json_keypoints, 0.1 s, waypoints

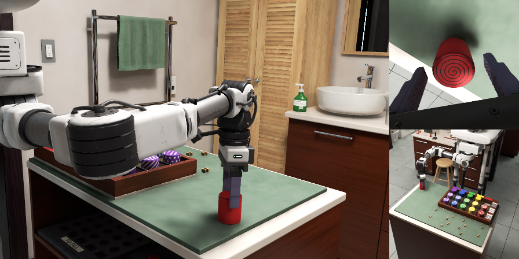R 591 -309 73, 0 0 -100, 64 76 0, 76. Base. Camera -63 -834 405, 70 69 -22, 71 -71 3
{"arm": {"points": [591.3, -309.1, 192.9, 560.2, -345.7, 72.8, 622.1, -272.3, 72.9]}, "base": [0.0, 0.0, 0.000]}

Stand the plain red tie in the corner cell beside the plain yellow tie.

{"arm": {"points": [591.2, -309.1, 192.5, 570.3, -334.0, 72.5, 612.0, -284.2, 72.5]}, "base": [-0.1, -0.2, 0.000]}
